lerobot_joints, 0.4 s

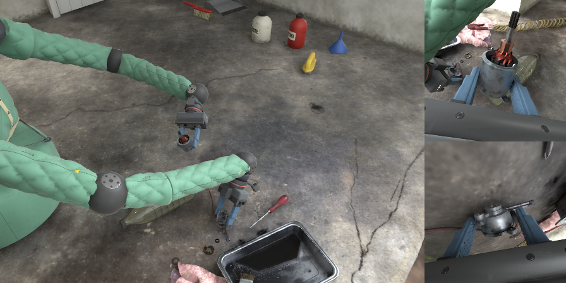R joints 66 8 -87 44 63 -109 7, 889 -124 26, -36 -50 -79, 56 -79 24, 63. L joints 48 39 -56 94 -64 64 -81, 761 53 221, -17 -88 -43, -95 27 -17, 45. Torso joints 27. Camera 865 -909 1093, -1 75 -67, 100 -1 -2
{"right_j1.pos": 66.2, "right_j2.pos": 8.0, "right_j3.pos": -87.5, "right_j4.pos": 43.7, "right_j5.pos": 63.1, "right_j6.pos": -108.6, "right_j7.pos": 6.6, "right_grip.pos": 57, "left_j1.pos": 47.7, "left_j2.pos": 38.8, "left_j3.pos": -56.3, "left_j4.pos": 93.6, "left_j5.pos": -64.0, "left_j6.pos": 63.5, "left_j7.pos": -80.7, "left_grip.pos": 41, "t1.pos": 26.7}

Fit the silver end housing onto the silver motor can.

{"right_j1.pos": 66.2, "right_j2.pos": 7.9, "right_j3.pos": -87.5, "right_j4.pos": 43.5, "right_j5.pos": 63.0, "right_j6.pos": -108.7, "right_j7.pos": 6.5, "right_grip.pos": 25, "left_j1.pos": 47.6, "left_j2.pos": 38.8, "left_j3.pos": -56.2, "left_j4.pos": 93.5, "left_j5.pos": -63.9, "left_j6.pos": 63.5, "left_j7.pos": -80.8, "left_grip.pos": 32, "t1.pos": 26.8}
